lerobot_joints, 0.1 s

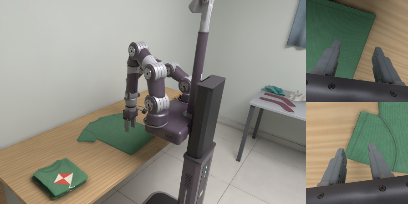R joints 6 65 12 62 0 42 -7, 568 -242 82, -1 0 -100, -2 100 0, 41. L joints -16 11 37 128 -7 4 30, 277 128 162, -1 1 -100, -11 99 1, 58. Torso joints 776. Base. Camera -508 1147 920, 48 -78 -41, -83 -55 7
{"right_j1.pos": 5.9, "right_j2.pos": 65.1, "right_j3.pos": 12.0, "right_j4.pos": 61.7, "right_j5.pos": -0.1, "right_j6.pos": 41.5, "right_j7.pos": -7.2, "right_grip.pos": 43, "left_j1.pos": -16.3, "left_j2.pos": 11.4, "left_j3.pos": 37.1, "left_j4.pos": 127.9, "left_j5.pos": -7.4, "left_j6.pos": 3.9, "left_j7.pos": 29.8, "left_grip.pos": 62, "t1.pos": 776.3, "forward.pos": 0.0, "left.pos": 0.0, "turn_left.pos": 0.0}

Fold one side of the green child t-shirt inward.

{"right_j1.pos": 6.2, "right_j2.pos": 72.8, "right_j3.pos": 8.7, "right_j4.pos": 53.3, "right_j5.pos": -0.5, "right_j6.pos": 44.8, "right_j7.pos": -7.2, "right_grip.pos": 40, "left_j1.pos": -27.5, "left_j2.pos": 18.2, "left_j3.pos": 35.2, "left_j4.pos": 124.6, "left_j5.pos": 0.8, "left_j6.pos": 2.1, "left_j7.pos": 32.2, "left_grip.pos": 57, "t1.pos": 776.3, "forward.pos": 0.1, "left.pos": 0.1, "turn_left.pos": 0.0}
